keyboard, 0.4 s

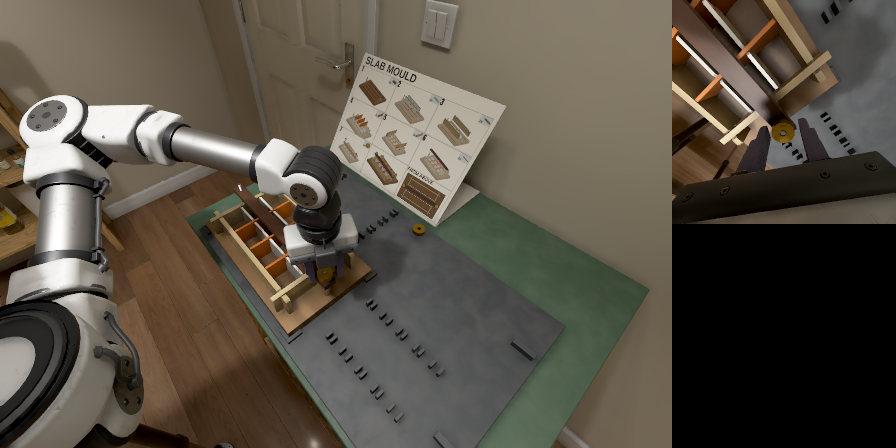R -40 488 320, 0 100 0, 97 0 23, 40. Base. Camera 596, -3 74 67, 100 4 0

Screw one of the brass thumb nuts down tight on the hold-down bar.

> q22 x25
